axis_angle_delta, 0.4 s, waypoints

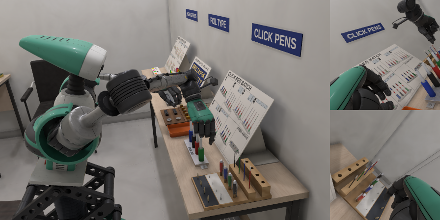R 540 -199 956, 0 -2 -100, 21 -98 2, 29, tips 15 17 124, 15 77 125, 6 44 74, -10 40 66, -22 39 59. L 502 195 939, 44 -52 -74, -56 48 -67, 8, tips 15 -35 125, 21 -58 125, 4 -59 126, -12 -59 122, -28 -61 110. Base. Camera 301 -1034 1446, 11 91 -40, 98 -16 -8

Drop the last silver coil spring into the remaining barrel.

right position: -0.1 -14.2 -1.4; rotation: 0.18 0.05 0.98 6.5; gripper: 2.8; thumb: 0.0 0.0 0.0; index: 0.0 0.0 0.0; middle: 0.0 0.0 0.0; ring: 0.0 0.0 0.0; little: 0.1 0.0 0.1
left position: 0.0 0.0 0.0; thumb: 0.0 0.0 0.0; index: 0.0 0.1 0.1; middle: 0.0 0.0 0.0; ring: 0.0 0.0 0.0; little: 0.0 0.0 0.0
base: 0.0 0.0 0.0
